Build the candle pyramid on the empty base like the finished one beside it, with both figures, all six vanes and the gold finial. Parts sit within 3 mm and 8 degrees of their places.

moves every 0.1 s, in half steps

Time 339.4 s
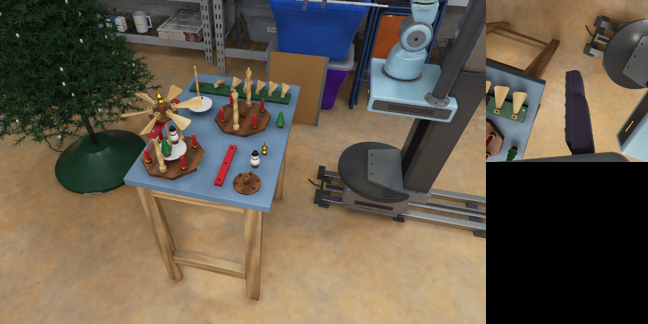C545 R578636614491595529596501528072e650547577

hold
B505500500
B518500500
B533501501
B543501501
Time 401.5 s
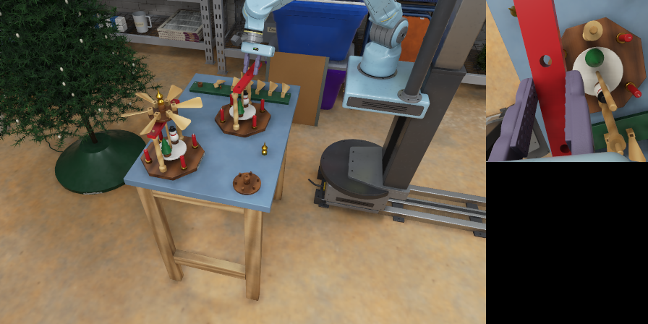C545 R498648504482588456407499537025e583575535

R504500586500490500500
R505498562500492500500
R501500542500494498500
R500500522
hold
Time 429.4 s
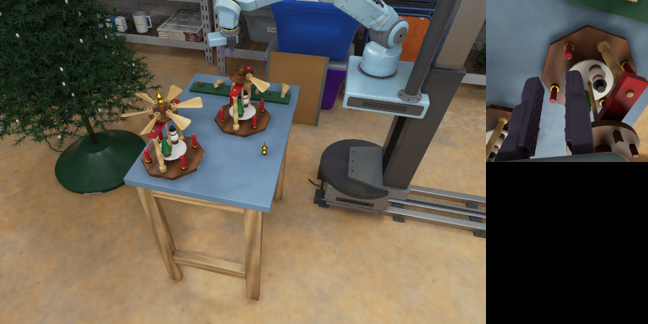C545 R482656544497598519598499519020e565591541

R465596563498532500500
R464594561498532500500
R464596561498530500500
R464594561496530500500
R468584555496528500500
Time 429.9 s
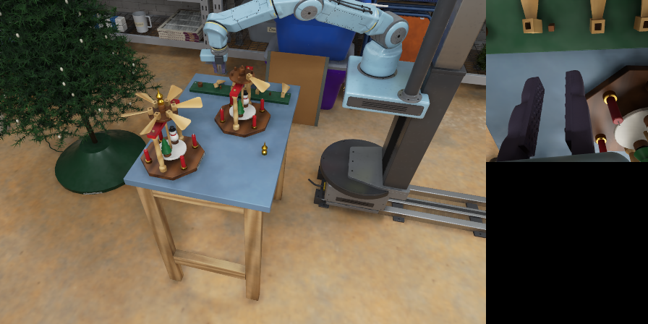C545 R473679559503599516600499492020e551609550

R474572548498524500500
R480552534500518502500
R488536523500512502500
R495516510
hold
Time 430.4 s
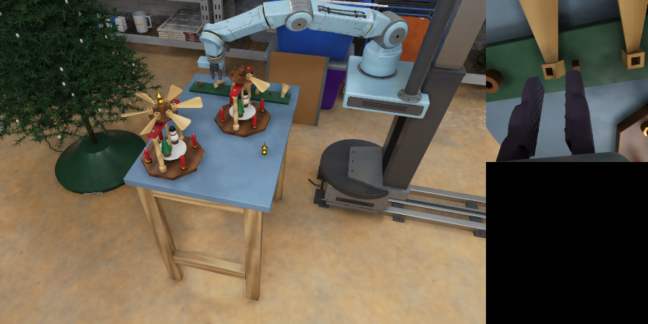C545 R469692568504599515597499477020e545621556

hold
hold
hold
R494514506502502500511
R493528513504506498500
R496532506
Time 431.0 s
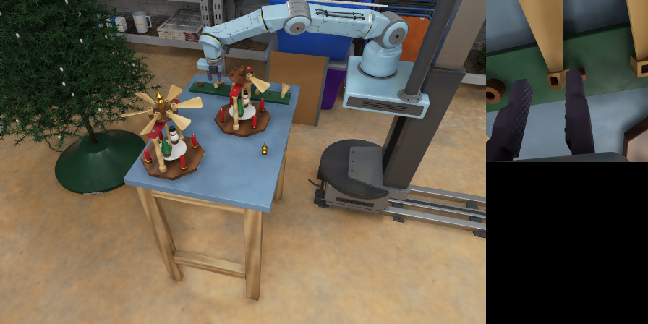C545 R468696569506598516597499475031e544625557

R502526496e499518490
R502516496
R500506498
hold
hold
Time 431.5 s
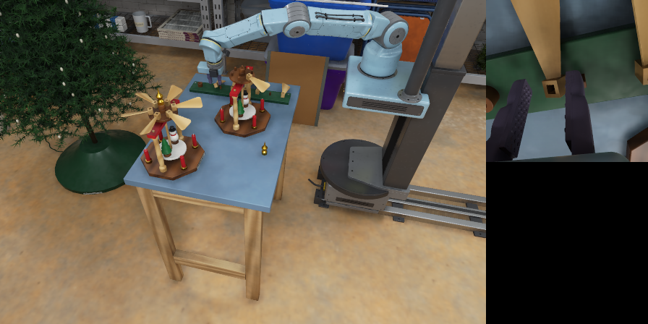C545 R468699568506598516597499475031e544627556

R500500500500500500469
hold
hold
hold
hold
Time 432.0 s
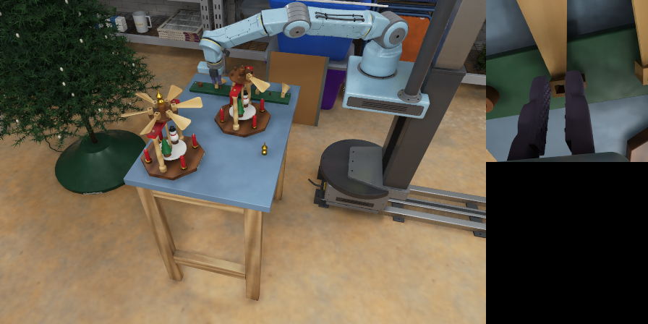C545 R468699569506598516597499475014e544627556

hold
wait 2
R500484500
R500468498500498500500
R503462492502484502500
R505464484506466502500
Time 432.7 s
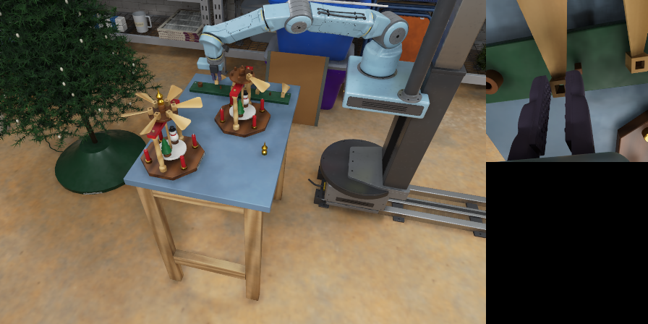C545 R468693567503598518599500483014e545623555

R506454473508446501500
R509446465510430501500
R511440459512420503500
R511438457512416505500
R511438455510416505500e549420480
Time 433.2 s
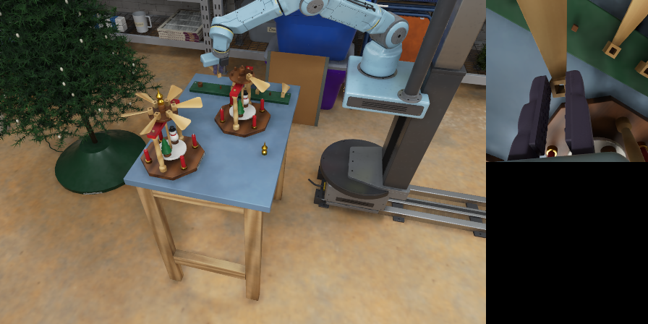C545 R471677557485596525586501551014e555604547

R511436453509416507500e549422490
R508436451509414509500
R509438453507414512500
R510438451503414512500
R512438451501418512500
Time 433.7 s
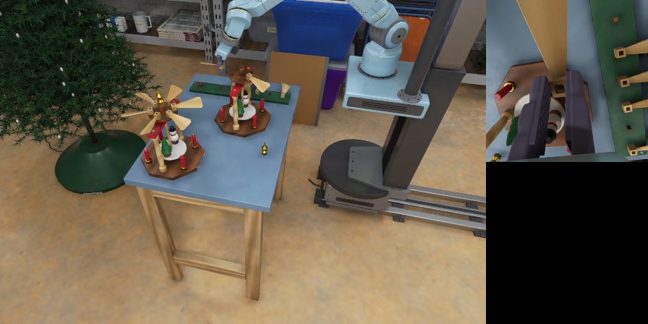C545 R474660544460591508521501598014e567583551

R509448459501438508500
R508460467500458506500e511474545
R508466471500466504500e502482558
R508464473498468504500e497488568
R513460457498476504500e498492552
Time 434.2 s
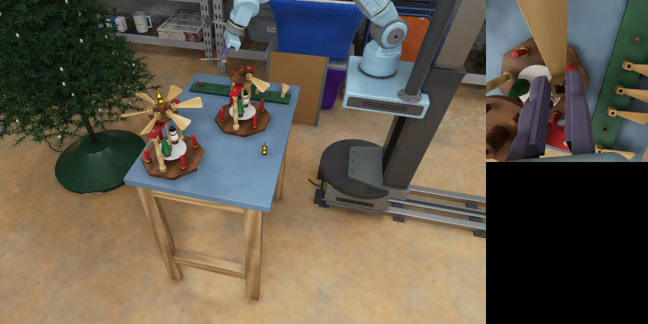C545 R476649535455589492482500598014e570576565

R523450428498486502500e503492520
R531458409e509494481
R531484411e509498459
R523510432
R511526465
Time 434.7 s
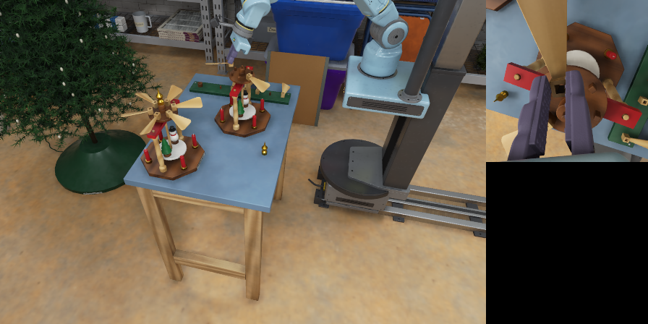C545 R483643514455588489478500598014e572575562

R503526490
R502514498500500500500
hold
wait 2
R500502500
R500508500500500498500
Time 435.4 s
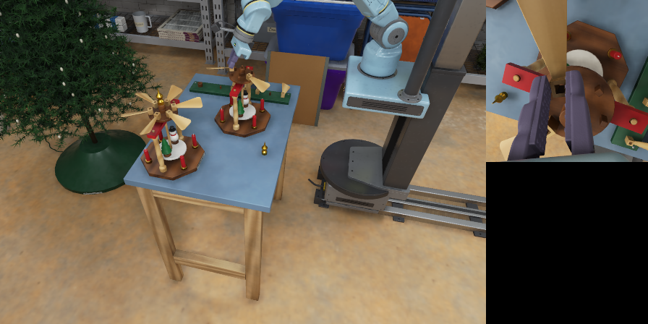C545 R483646513455588490478500598014e571575561

R500510502
R500510502502500498500
R502510500
R500512498
R500510500
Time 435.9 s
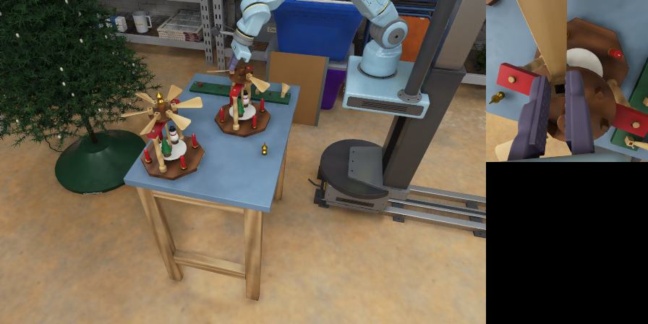C545 R483649514456589490478500598014e570577560

R500510502
R500510502
R500510502
R500510500500502500500
R498510502
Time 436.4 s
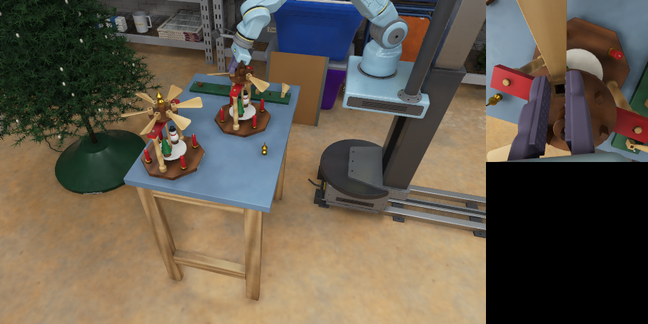C545 R483652514456589490479500598014e570577560

R500512502500502500500
R500514502
R500510500500502500500
R500500500500500498500
hold
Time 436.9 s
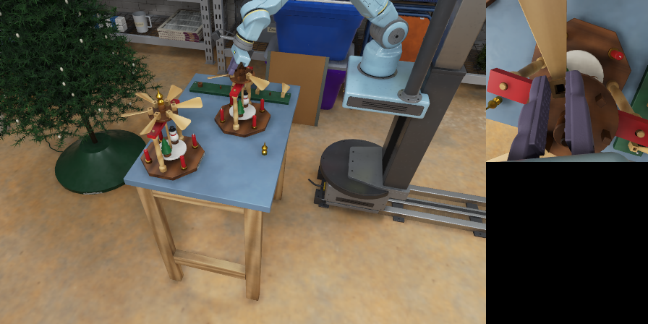C545 R483653514456589491480500598014e569578560

hold
hold
hold
hold
R500500500500500500510
R500500500500500500506
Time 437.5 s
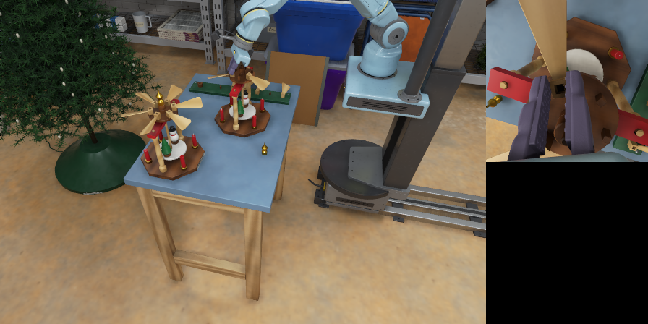C545 R483653514456589491480500598016e569578560

hold
hold
hold
hold
R502484502
R507468510500504500500
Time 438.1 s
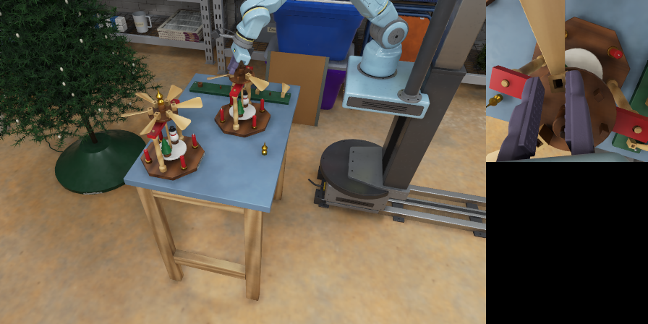C545 R484651515456589491480500598020e570577560

R514468533500522494500
R522484557501542488500
R528498576499560484500
R532512586497572482500
R530536584495578480500
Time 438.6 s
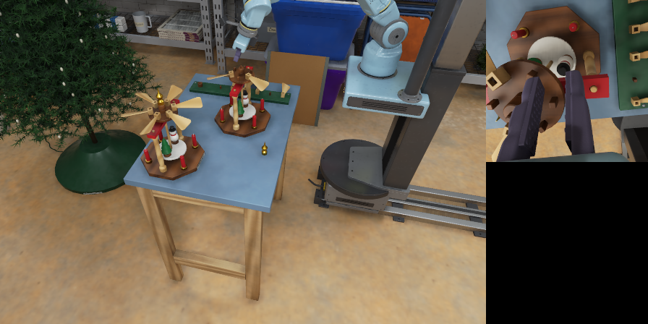C545 R491649533468594508530502595020e575572561

R528558574491580481500
R527572570489580483500
R527576568489578485500
R529578566485580485500
R527578564483580487500
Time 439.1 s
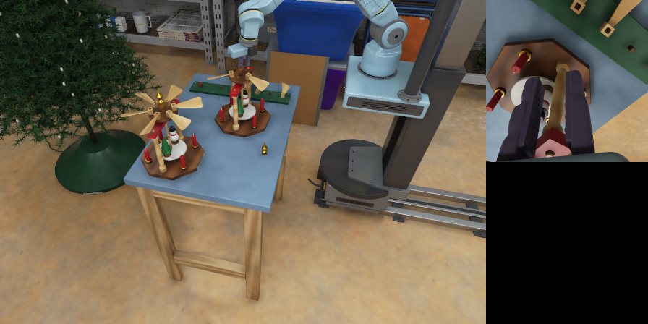C545 R498670552492599510588503547020e570576565

R525576564483580491500
R522572558481576493500
R522564551482566495500e482516529
R518556547486556497500e486514525
R512538529490542499500
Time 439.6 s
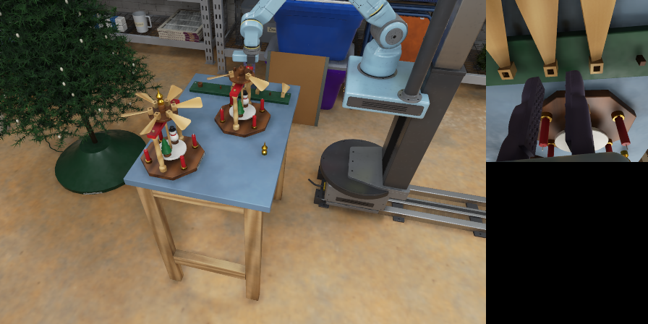C545 R504688566499600497599500485020e564581573

R508526521494528500500
R505514512496514500500
hold
R500498500500500500500
hold
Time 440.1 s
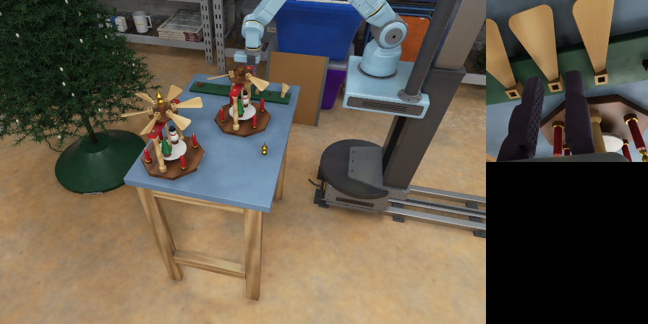C545 R505690568499600494597500476020e563582576

R498500500
hold
R496506494500500500505
R491514483
R484524473502500500500
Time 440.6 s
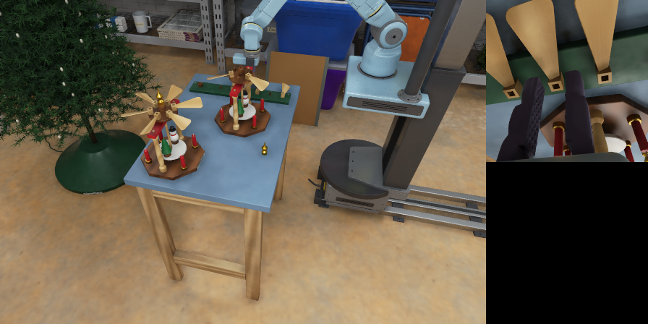C545 R503692566499600494597500476020e562583574

R480532467
R480532469
R484530479500500502500
R491526487
R496524494
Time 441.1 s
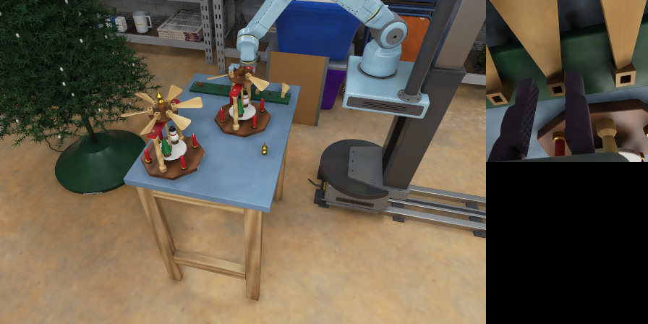C545 R499700560498600495597501476025e557591570

R496518498
hold
hold
hold
hold
R500500500500500500475
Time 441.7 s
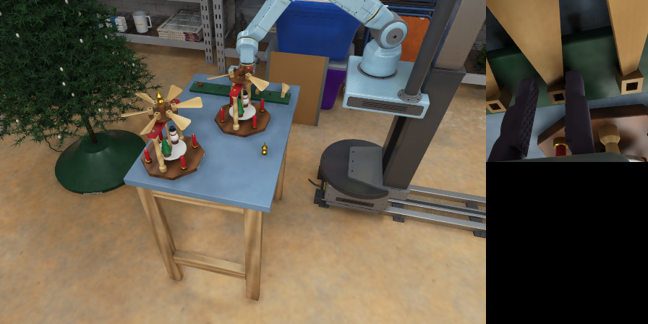C545 R499702560498600495597501476025e556593570

hold
hold
hold
hold
hold
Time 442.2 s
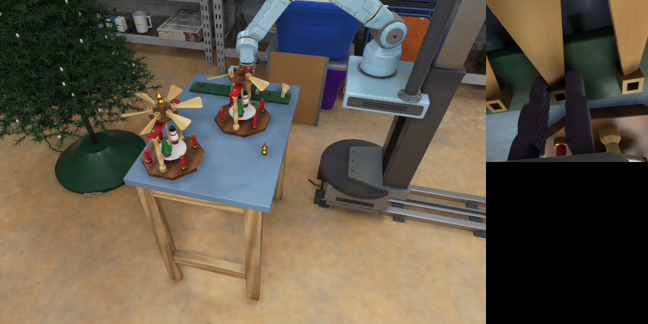C545 R499702560498600495597501476014e556593570

R502486500
R500470500
R498456496500494500500
R491450491502486500500
R481432483502476500500
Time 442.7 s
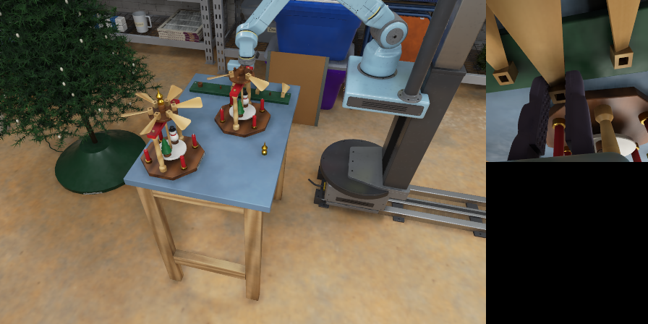C545 R498693559498600496598501480014e559588570

R476418476502470498500
R472404472502464500500
R472398470502460500500
R470394470502458500500
R468394468502458500500
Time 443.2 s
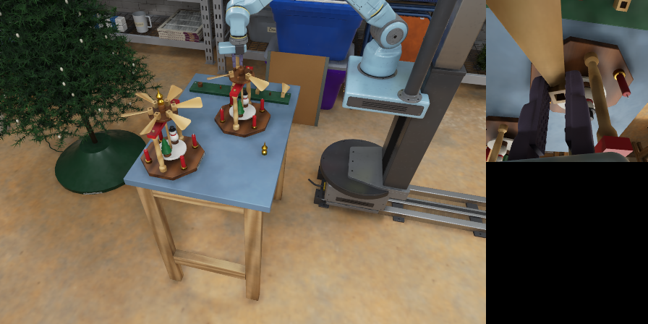C545 R490667551500600498599501515014e563583569

R469396464502456500500
R475402456502456500500
R489430433502456500500
R503458410502454500500
R511486407502460500500
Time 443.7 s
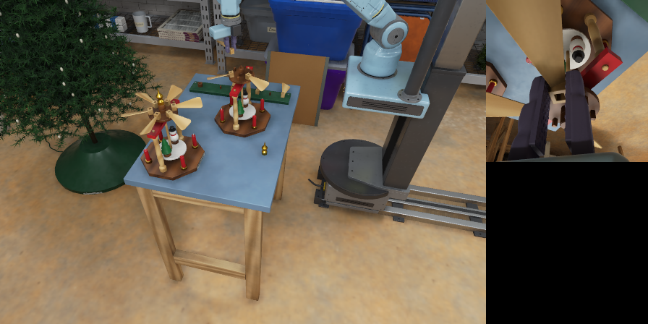C545 R486645535500600500584500555014e562585561

R514502423500470500500
R511518453500482500500
R505526482
R500520496
hold
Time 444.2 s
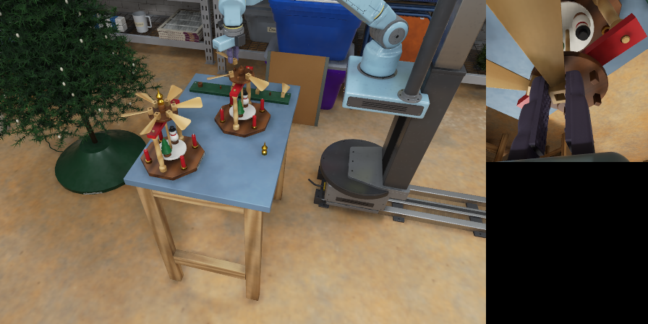C545 R488648524500600500575500567014e562587556

hold
hold
R500502500
R500506500
R500508500
R500510500
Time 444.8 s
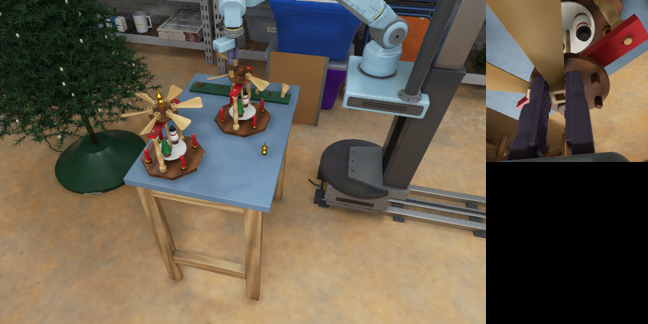C545 R488649524500600500575500567014e562588556

R500510498
R500510498
R500510500
R500510500
R500512500500498502500
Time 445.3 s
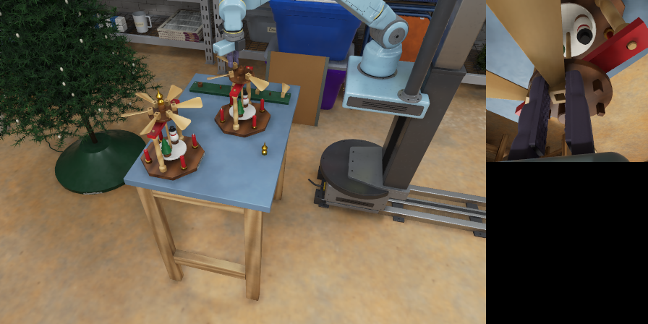C545 R488652524500600500575500567014e561588556

R502512500
R500508502
R500510500
R500512500500498498500
R500510500
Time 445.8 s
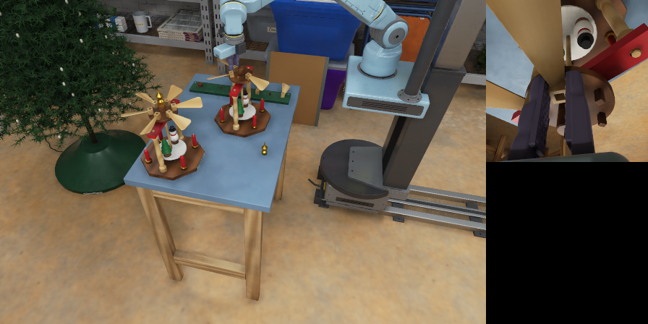C545 R488655524499600500574500567014e561589556

R500506500
R500506500
hold
R500500500
hold
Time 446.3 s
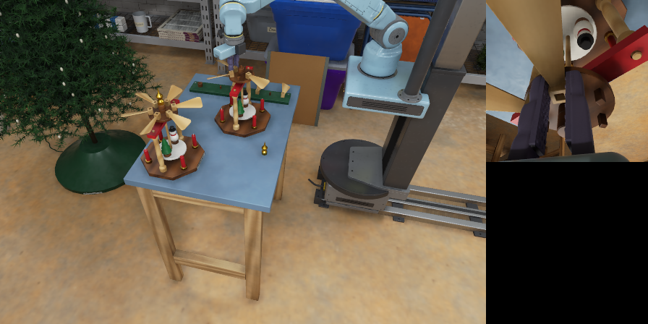C545 R488655524500600500574500568014e561589556

hold
hold
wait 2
R500500500500500500510
R500500500500500500506
hold
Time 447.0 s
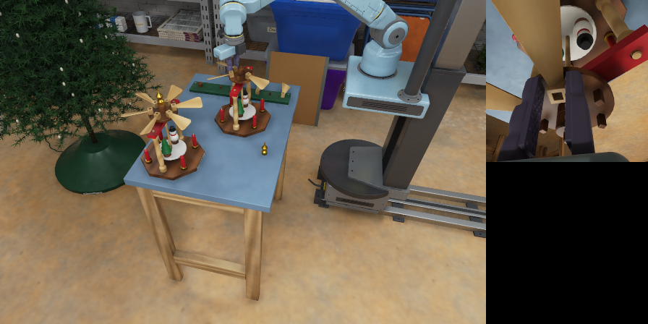C545 R488655524500600500573500568020e561589556

hold
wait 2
R502484502
R504468506502496504500
R515464517509484513500
R526470526516470523500
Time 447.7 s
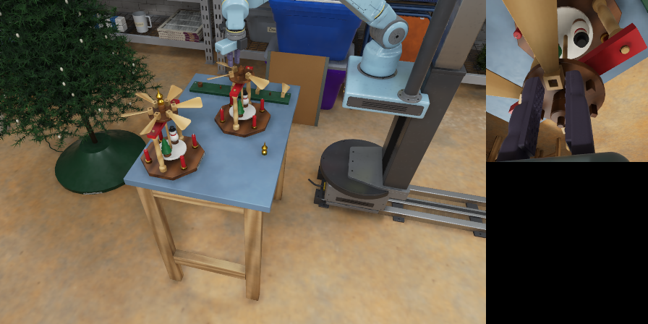C545 R489650525495600503570501572020e564584557

R535474536518458531500
R539480541521450535500
R539494539517446535500
R539512535512442533500
R534528532506444530500
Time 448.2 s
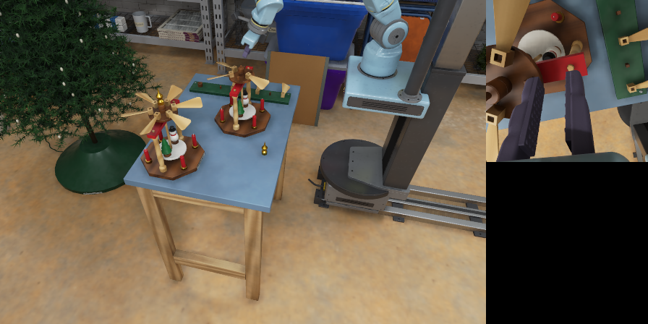C545 R500648536461592509528503596020e584564564

R532542524502446526500
R530550520498446522500
R527548518497450518500
R525544518497458514500
R525540510497460512500
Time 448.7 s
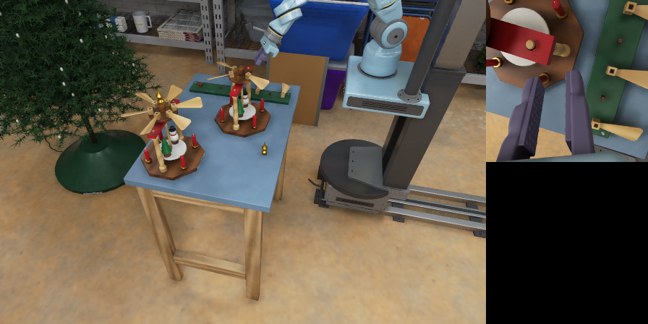C545 R508660541445582486480504598020e590560568

R523540512497462512500
R527544516499456512500e483512487
R538562523501440510500e458522523
R547576533504426506500
R554582530508422499500
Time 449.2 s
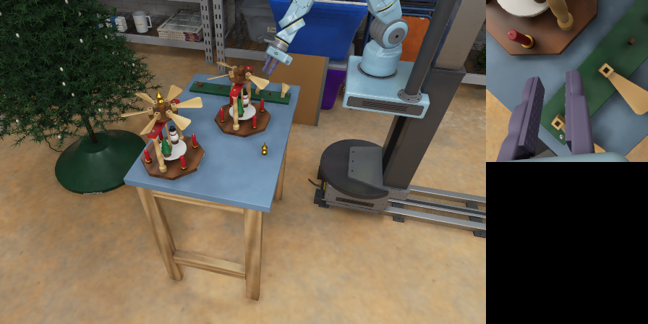C545 R516673546449577462440500580020e582565568

R554580530512424493500
R546568531513436491500
R536556525513448491500
R525540518509462491500
R517526511506476494500
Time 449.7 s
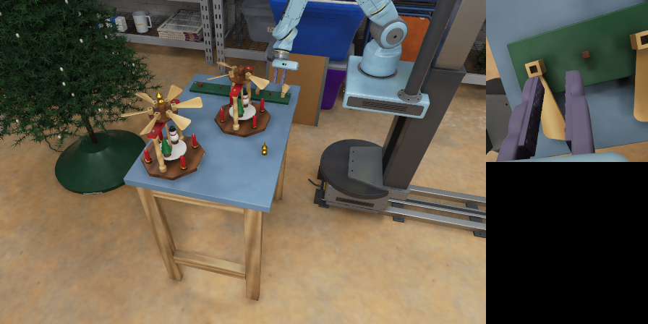C545 R528691554482584449405499532020e570575572

R508512505
hold
R498500500500500500500
hold
R502502494500500502505
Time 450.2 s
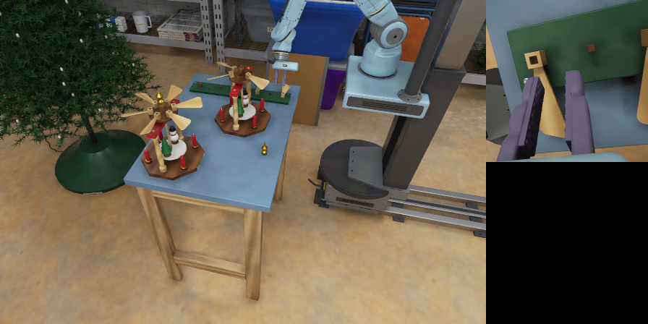C545 R530694555487585450403500525020e569576572

R511508481
R516514471500500502500
R516520471
R512524477500500502500
R507526487
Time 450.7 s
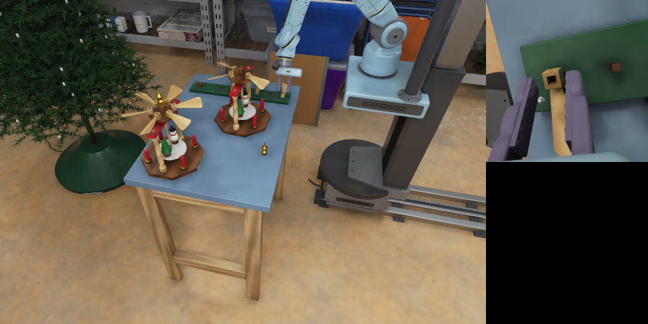C545 R533698549486585450403499525025e567578570

R504522496
hold
R500502500
hold
hold
R500500500500500500475
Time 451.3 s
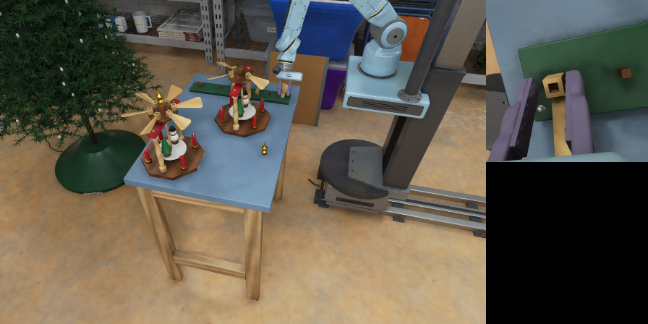C545 R533701548486585450403498525025e565580569

hold
hold
hold
hold
hold
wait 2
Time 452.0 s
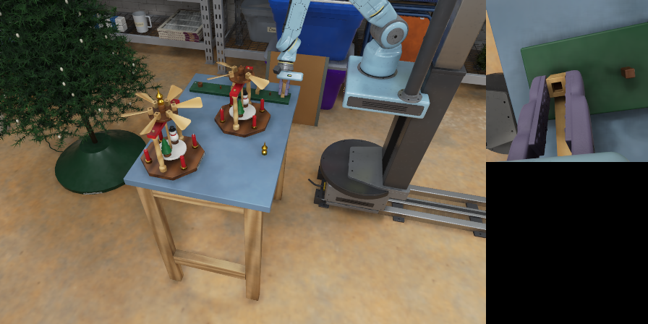C545 R534701548486585450403499525014e565580569

R496484500
R494468498e523476492
R485454491500510500500
R474446480502522500500
R463434465502536500500
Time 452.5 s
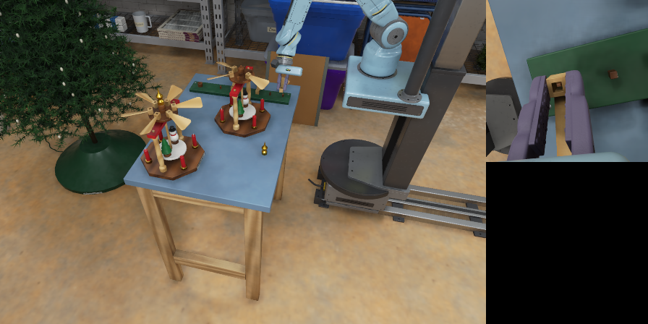C545 R531692546482586451405499533014e572573567

R455424455502544498500
R455424455502544498500
R459432461502540500500
R461436463502538500500
R463440465502536498500
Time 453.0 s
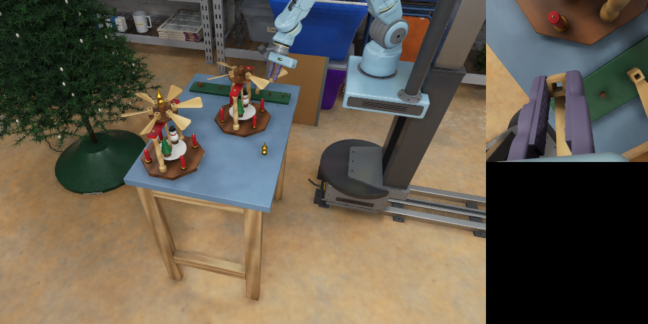C545 R520673534466587463425499566014e586564559

R466442468502536498500
R466444468502536498500
R468444468500534498500
R468444468500534498500
R466444468502536500500
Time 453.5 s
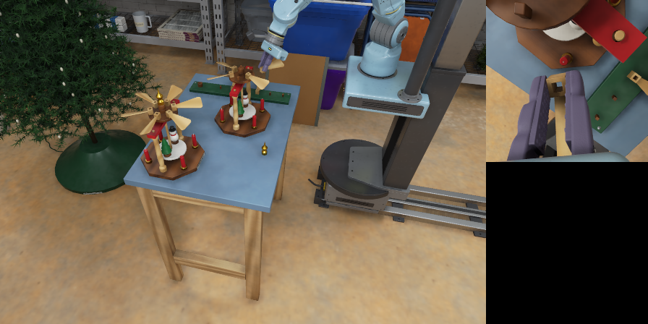C545 R510657526458588475450500586014e596563544

R465442466502538500500
R465442464500540498500
R470456470500536498500
R483496483502522500500
R494522496500508500500
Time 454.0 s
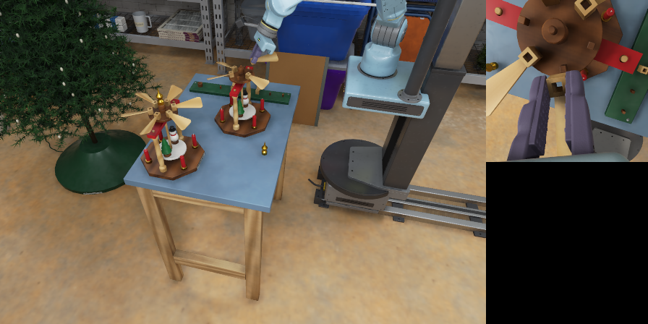C545 R503645518454588490478500598014e601569528

R500520502
hold
hold
hold
R498500500
R496504498500500502500
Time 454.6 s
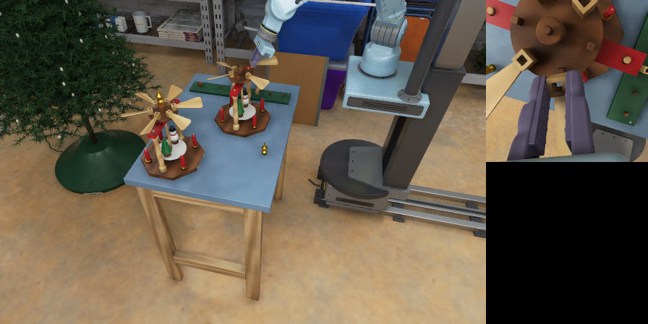C545 R502648518454588490479500598014e600569527

R494506498498500504500
R494508498498500504500
R494508498500500504500
R498510498
R500510498
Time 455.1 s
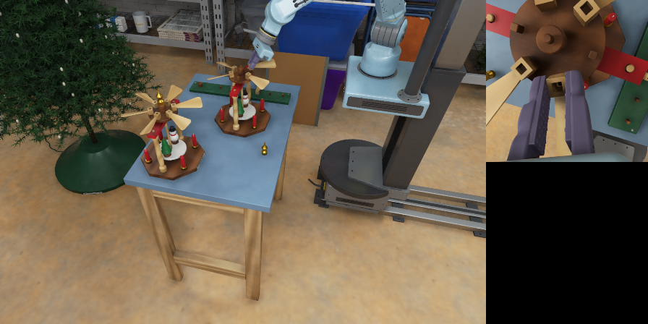C545 R501650518451587490479500598014e599570527

R500512500
R500512500
R500510502
R502512502
R502512500
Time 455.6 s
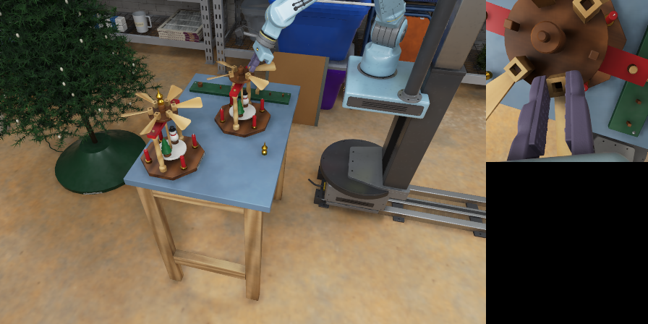C545 R501653518451587490479500598014e598571527

R502510500
R500510500
R500508500
R500500500
hold
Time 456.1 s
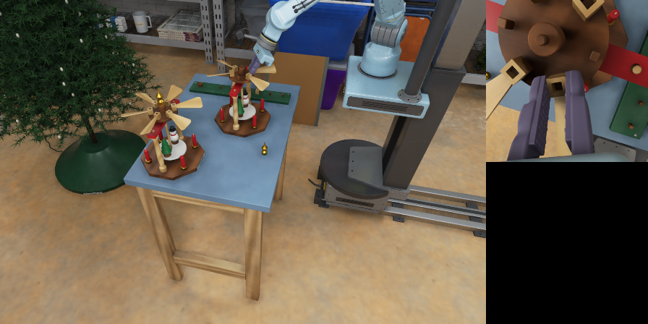C545 R501655518451587489479500598014e598571527

R498500500500500500500
hold
hold
hold
R500500500500500500510
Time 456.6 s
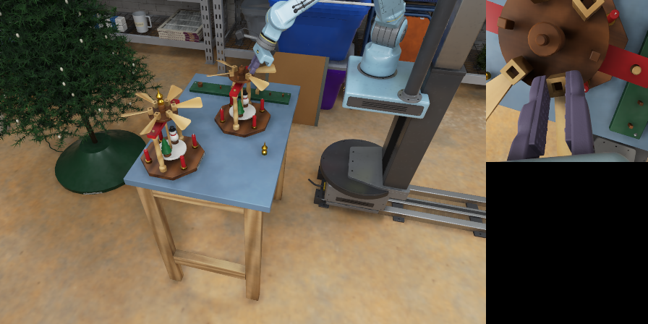C545 R501655518451587489479500598015e598571527

R500500500500500500506
hold
hold
hold
hold
R502482504
